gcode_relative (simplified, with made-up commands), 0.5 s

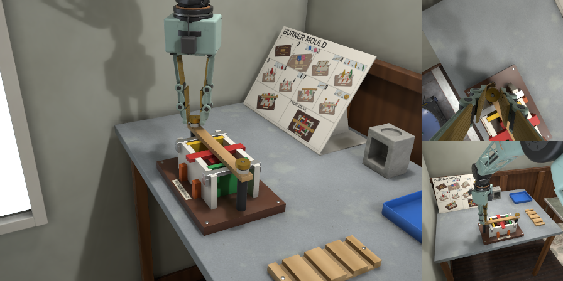R 953 182 149, 0 0 -100, 82 -57 0, 30. Base. Camera 580 -729 571, 37 81 -45, 91 -41 0

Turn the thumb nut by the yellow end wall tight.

G91 G1 X0.3 Y0.1 Z-0.1 A0.0 B0.0 C-44.2 S17.5
